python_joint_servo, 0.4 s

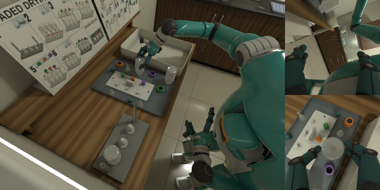R joints -5 69 28 123 -114 75 -69, 414 -472 97, 53 0 -85, 1 -100 0, 58, tips 0 -38 145, 12 38 146, -12 38 147. L joints 2 -1 -31 121 71 -83 88, 159 -140 45, -31 -94 -12, -40 1 92, 126, tips 0 75 145, 12 -74 147, -12 -74 147. Torso joints 450. Base. Camera 472 116 630, -8 -56 -82, -100 8 4
right.servo_j([-0.092, 1.212, 0.496, 2.148, -1.993, 1.305, -1.207])
right.gripper.move(0.058)
right.move_thumb(0.000, -0.038, 0.145)
right.move_index(0.012, 0.038, 0.146)
right.move_middle(-0.012, 0.038, 0.147)
left.servo_j([0.037, -0.012, -0.549, 2.107, 1.247, -1.442, 1.531])
left.gripper.move(0.126)
left.move_thumb(0.000, 0.075, 0.145)
left.move_index(0.012, -0.074, 0.147)
left.move_middle(-0.012, -0.074, 0.147)
torso.move(0.450)
base.move(0.000, 0.000, 0.000)

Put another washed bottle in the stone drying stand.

right.servo_j([-0.092, 1.210, 0.493, 2.148, -1.997, 1.303, -1.206])
right.gripper.move(0.032)
right.move_thumb(0.000, -0.026, 0.144)
right.move_index(0.012, 0.028, 0.145)
right.move_middle(-0.012, 0.028, 0.146)
